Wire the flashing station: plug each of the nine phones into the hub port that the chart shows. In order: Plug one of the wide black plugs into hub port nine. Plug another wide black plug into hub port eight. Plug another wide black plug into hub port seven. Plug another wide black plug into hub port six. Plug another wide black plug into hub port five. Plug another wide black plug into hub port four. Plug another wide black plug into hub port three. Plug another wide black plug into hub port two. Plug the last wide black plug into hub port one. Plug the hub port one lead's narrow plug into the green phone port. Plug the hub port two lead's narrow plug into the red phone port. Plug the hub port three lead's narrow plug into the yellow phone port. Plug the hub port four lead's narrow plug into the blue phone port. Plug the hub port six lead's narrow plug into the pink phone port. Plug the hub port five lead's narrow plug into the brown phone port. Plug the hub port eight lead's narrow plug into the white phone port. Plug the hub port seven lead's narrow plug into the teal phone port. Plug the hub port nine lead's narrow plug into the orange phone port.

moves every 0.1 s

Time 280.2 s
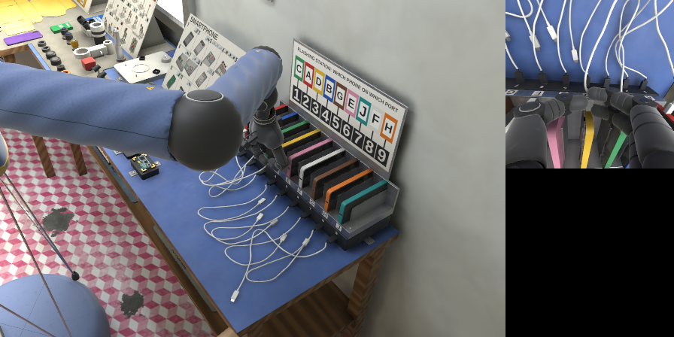C541 R514720515512597520439492579001t500486658i515506661m485513661e479602398

hold
Rt500514491m500486492
R502499503i500488492
hold
R503498503
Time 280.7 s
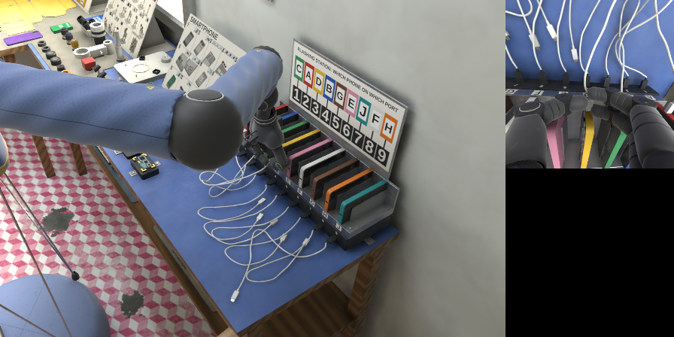C541 R514720515512597520439492579000t500486658i515505661m485513661e479603399

R502498503
R502499503
R503498503
hold
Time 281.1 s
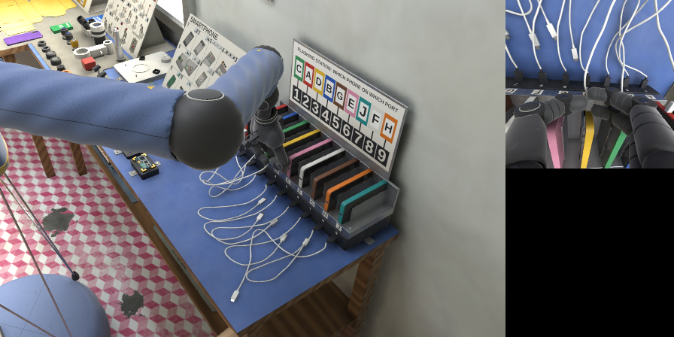C541 R514719516512597520439492579000t500486658i515505661m485513661e479603399

R504499504
R503499503
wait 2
R501498502
R499498501t500509494i500495495m500491494
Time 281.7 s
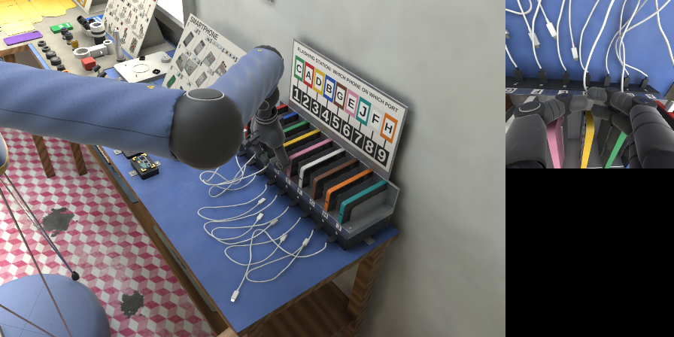C541 R515720516512597520439492579000t500486658i515505661m485513661e479603399

R499498500t500501498i500505498m500499497
Rt500496500i500511499m500504498
Rt500495501i500511500m500504499
Rt500494502i500509500m500504500
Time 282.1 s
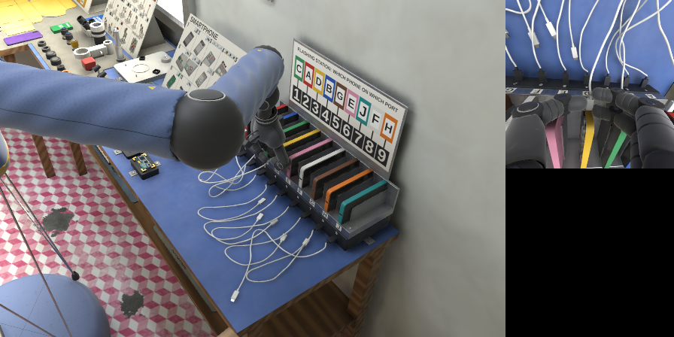C541 R515720516512597520439491579009t500484658i515514660m485516659e479603399

Rt500497501i500504501
Rt500499500i500501500
Ri500499500m500499500
Rt500501500m500499500
R496493498t500502500
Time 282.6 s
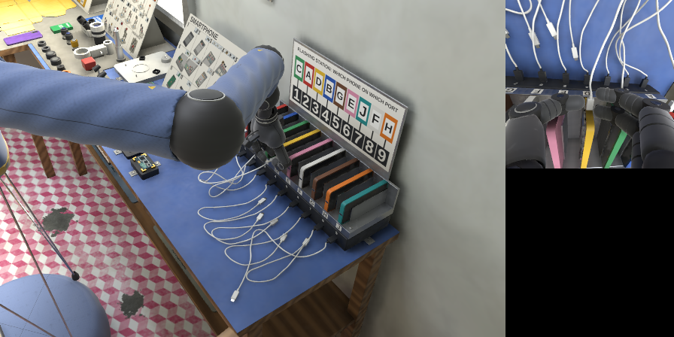C541 R515719516512597520439492579014t500481659i515518660m485517660e479603399

R490483495t500504498i500498499m500498499
R486481489499499500500t500501500i500499500m500499500e495492488
R484490481497496501500t500499500e495494488
R488501476494491502500m500501501e497497493
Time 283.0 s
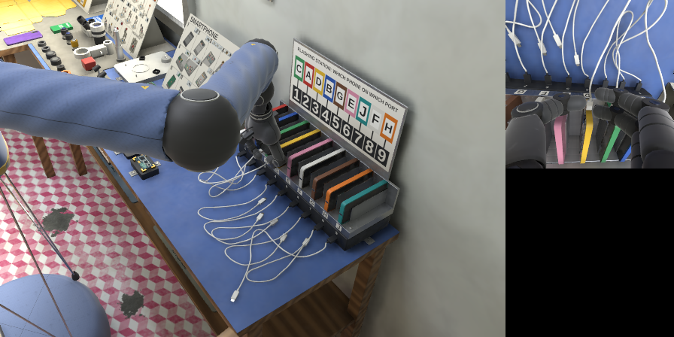C541 R510714511512598518438493578011t500483658i515517660m485516660e477600394

R496509476492488502500
R500513476491486503500
R500515477491486504500
R498520479492486504500
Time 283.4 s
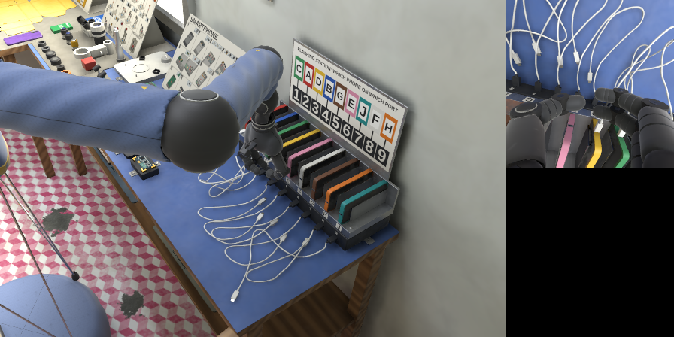C541 R509720501505600509424498565012t500482658i515517660m485517660e477600395

R496526484495488504500
R494528491497492504500e504510510
R494524500e504508510
R495516505499499500500
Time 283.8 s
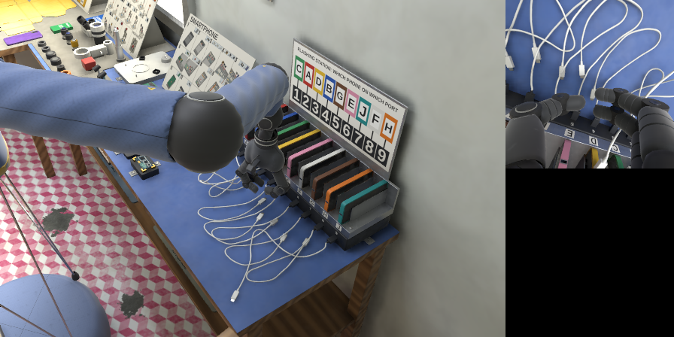C541 R508731496499600504417497555012t500482658i515517660m485517660e479603398

R496507503
hold
hold
hold
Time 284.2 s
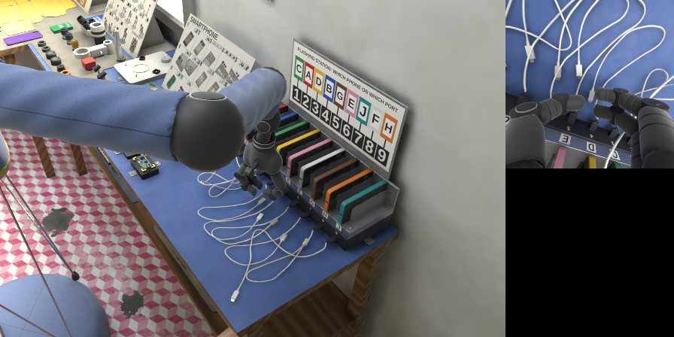C541 R507733497499600503416498555012t500482658i515517660m485517660e479604399

R500506501500498499500t500501500m500499500
R500514502500496499500t500504498i500497498m500497498
R500519503500496499500t500503500i500497500m500496500
R500517503500496499500t500503499i500497499m500497499
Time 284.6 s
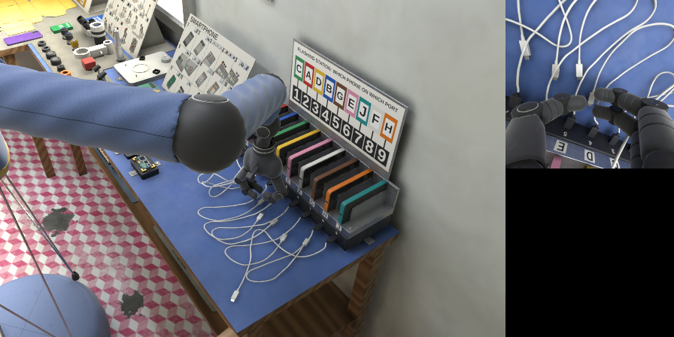C541 R508739497500600503414498551008t500484657i515515659m485514659e480606401

R499514501500496499500t500507497i500494498m500494498
R498511500500497500500t500500501i500499500m500499500
R499507500t500504498i500496498m500496498
R499503501t500497502i500502501m500502501
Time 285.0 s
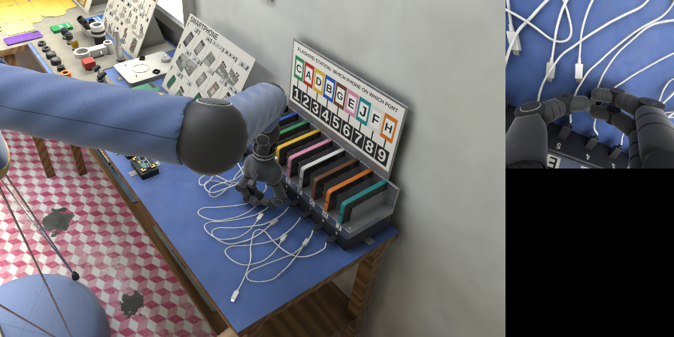C541 R508744498500600503412498548001t500487657i515512658m485511659e481609403

Rt500502499i500498500m500498500
Rt500498502i500501502m500502502
hold
hold
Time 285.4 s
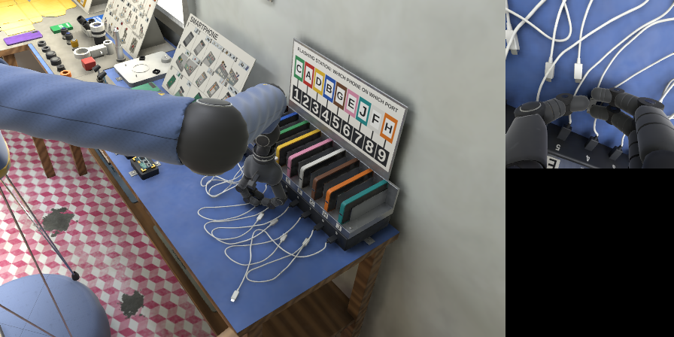C541 R508745498500600503412499548002t500487658i515512660m485511660e481609403

hold
R498498501t500494500i500506500m500506500
R497499501
R497499502t500495500m500505500
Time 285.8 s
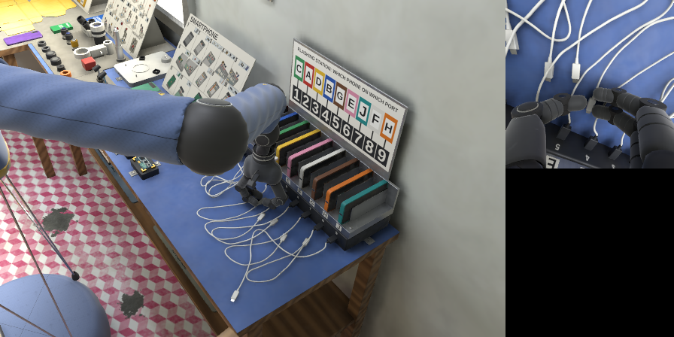C541 R507745498500600503412499548010t500483658i515516660m485516660e481609403

R497500502
R497501502
R497502502
R498501501
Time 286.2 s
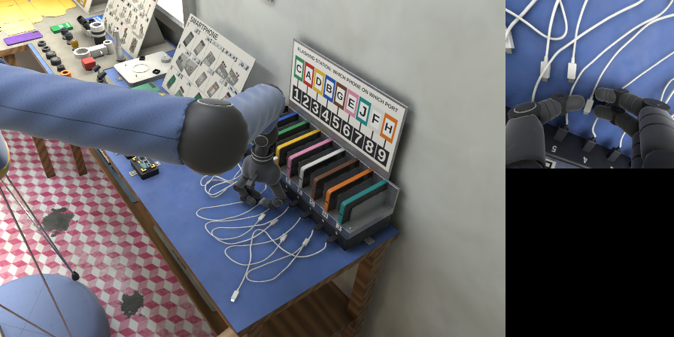C541 R507746499500600503412499548014t500481658i515518660m485518660e481609404

R498501500
Rt500500501
Rm500501500
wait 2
R499498501
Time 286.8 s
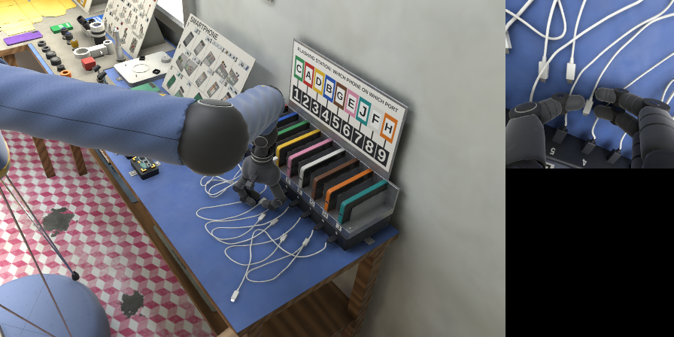C541 R507746499500600503412499548014t500481659i515518660m485518660e481610404

R500498502
Rm500501501
R499499501
Rm500500501
Rm500500499
Rt500504499i500496500m500495499
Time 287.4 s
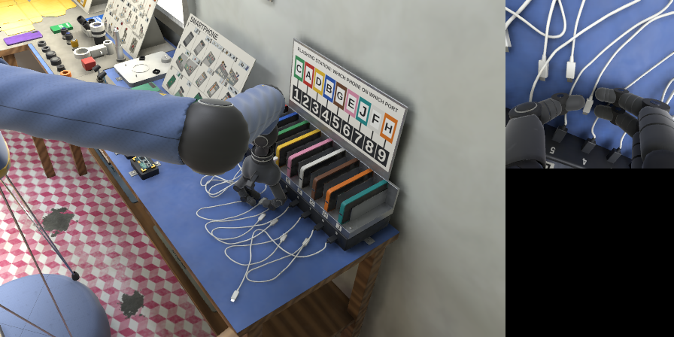C541 R507746499500600503412499548014t500481659i515518660m485518660e481610404

Rt500505499i500495500
Rt500505500m500495500
Rt500504500i500495500m500496500
Rt500503500i500495500m500496500
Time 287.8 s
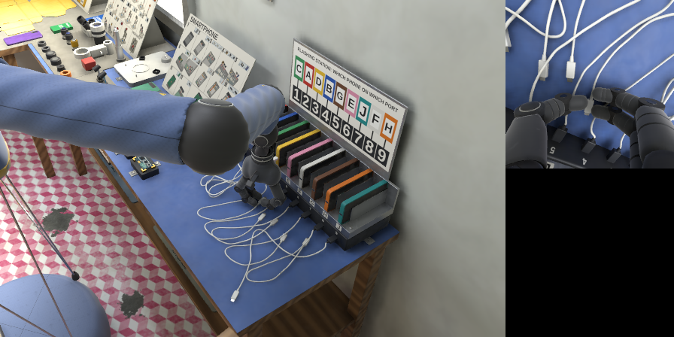C541 R507746499500600503412499548004t500486659i515512660m485513660e481610404

Rt500498500i500495500m500501500
Ri500494500m500501500
hold
Ri500494499
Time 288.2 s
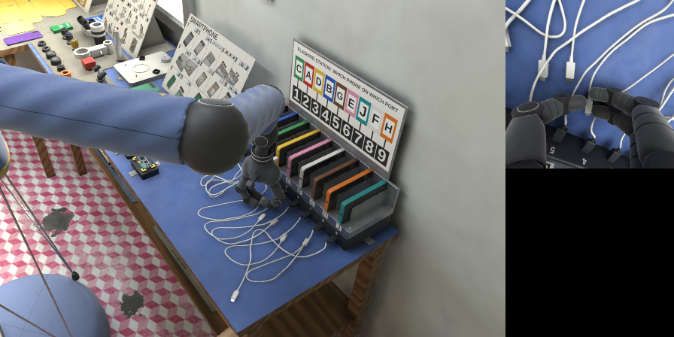C541 R507746499500600503412499548004t500484659i515507661m485514660e481610404

Rt500502499i500498498m500499499
Rt500504498i500498498m500497499
hold
hold
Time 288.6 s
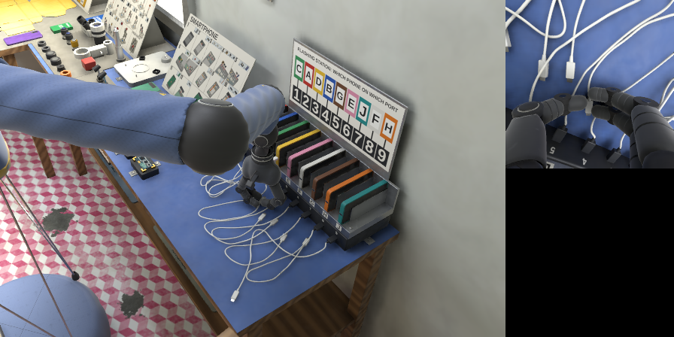C541 R507746499500600503412499548003t500485658i515507660m485514660e481610404

Rt500503499
hold
hold
R501487496t500503499
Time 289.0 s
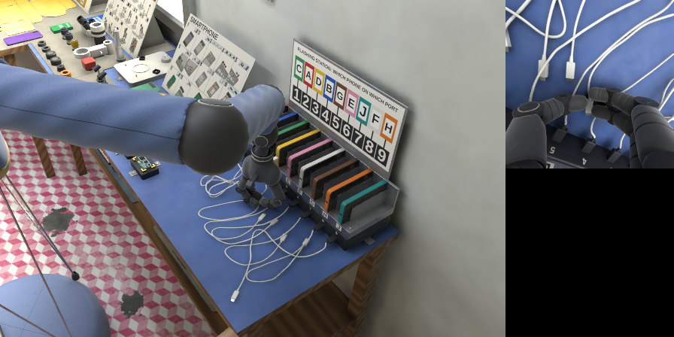C541 R507746499500600503412499548002t500485658i515507660m485514660e481610404

R503477492500501499500
R504475488500506499500t500503499m500497499
R503479488500511499500t500504498i500497498
R503483489500515500500i500496498m500496498e496493490
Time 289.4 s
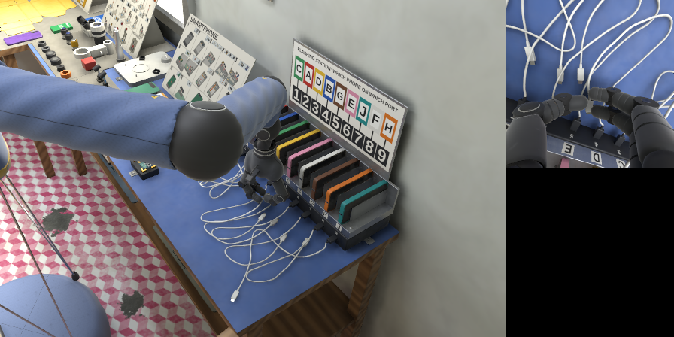C541 R509737494502600503418499557002t500486658i515507660m485513660e479607398

R503486491500515500500t500505498e497493493
R501491495499510500500i500495498m500495498
R499496498t500506497i500495497
Ri500494497m500494497
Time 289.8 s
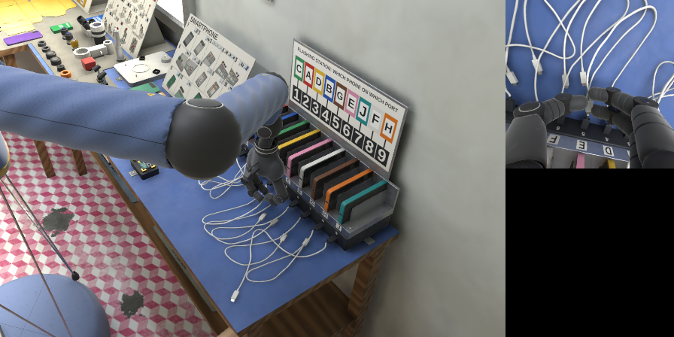C541 R510734492502600503425500566001t500486658i515507660m485513661e478604396

Rt500507497
Rt500507496i500494496m500493496
Rt500508496i500493496
Rm500492496
R499497501t500509495
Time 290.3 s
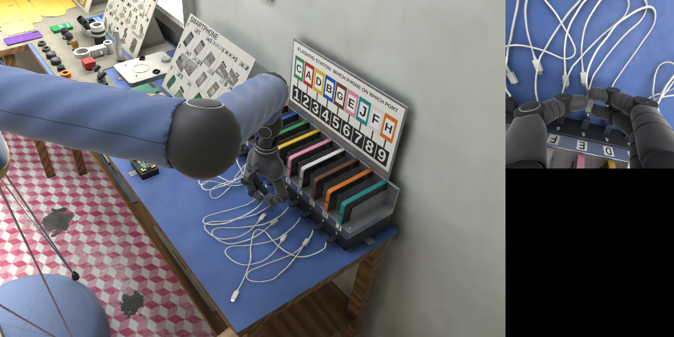C541 R510734492502600502425500566001t500486659i515506660m485513661e478604396

R497485504
R494471509501501499500i500492496
R490460516501502499500
R487457524501503500500
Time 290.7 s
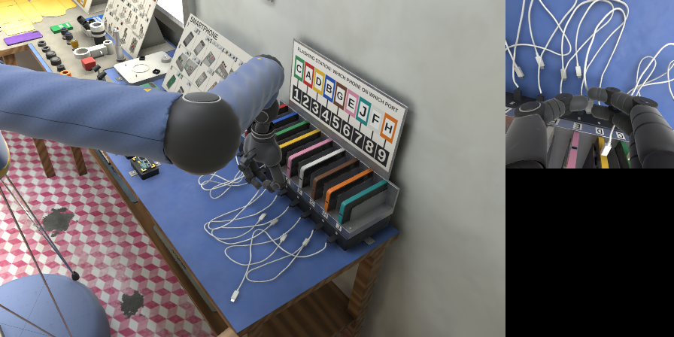C541 R507722497503600504426499568001t500486659i515506661m485513661e478601395

R482468535502505501500e506489520
R478483544503508500500e508492525
R475494548503509500500
R475497549504509500500
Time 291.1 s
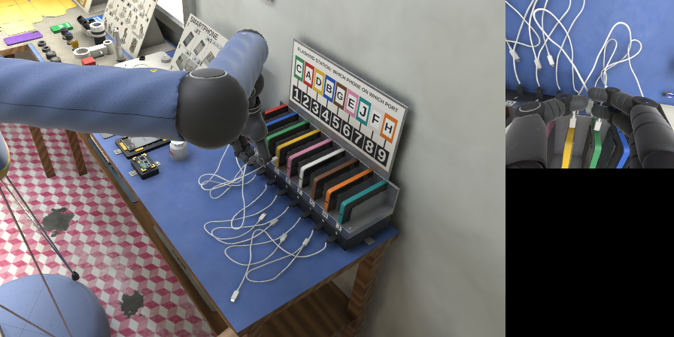C541 R498716515504600508435497576001t500486659i515506661m485513661e481598405

R475498548504509500500
R477499546504508500500e508503531
R490503537503506500500
R503506525
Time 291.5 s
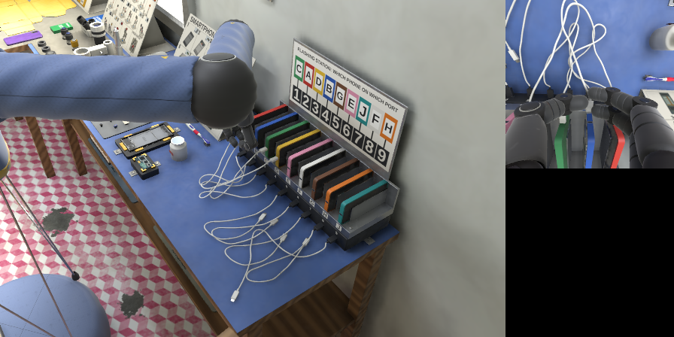C541 R492717533505599511443493582001t500486659i515506661m485513661e484598419

R506505511
R502501503
hold
hold
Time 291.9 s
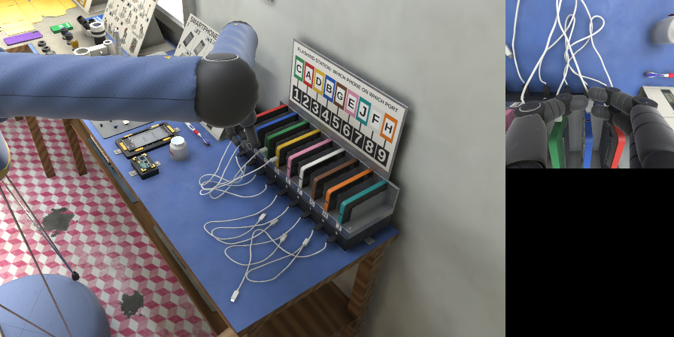C541 R493718534504599512443493582001t500486659i515506661m485513661e484600422

hold
hold
R504499503502499496500
R509499505504498492500
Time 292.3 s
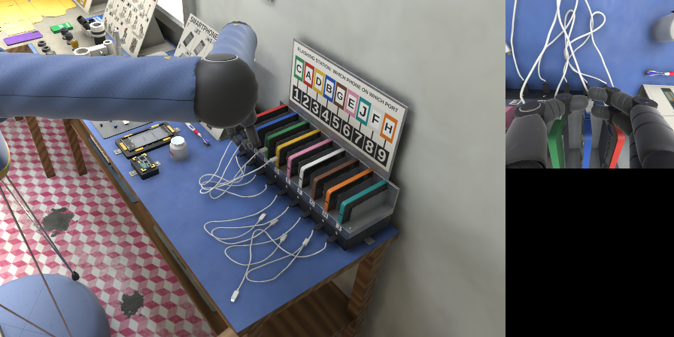C541 R495719535508599514442493581001t500486659i515506661m485513661e484600421

R508499505
R505499504
R504501504500500499500
R504502504
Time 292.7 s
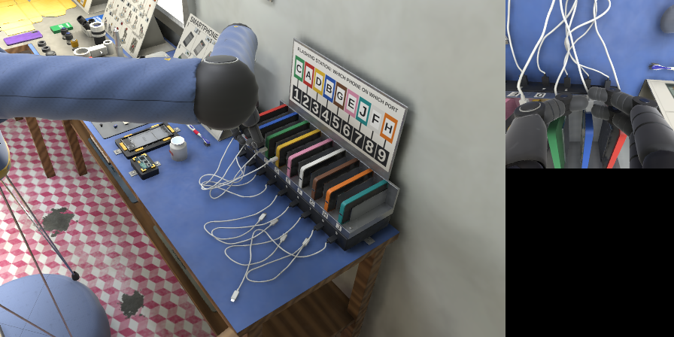C541 R498719537511598515441494580001t500486658i515506662m485514661e484601421

hold
hold
hold
R501500501t500510494i500491493m500490495
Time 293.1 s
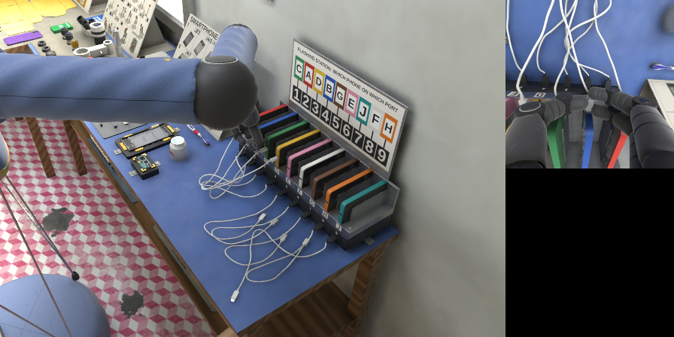C541 R498719537511598516441494580001t500486658i515506662m485514661e485601422

R502499501t500513493i500488492m500488494
Rt500513492m500487493
R501499502
Rt500513492
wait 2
Rt500514492i500488492m500486493
R501499502t500514491
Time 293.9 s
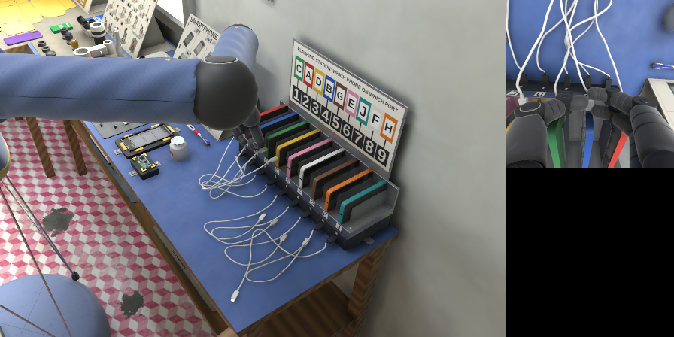C541 R498719537512598516441494580000t500487658i515506661m485514661e485601422

R502499502
R503499503
R503499503
R503499503
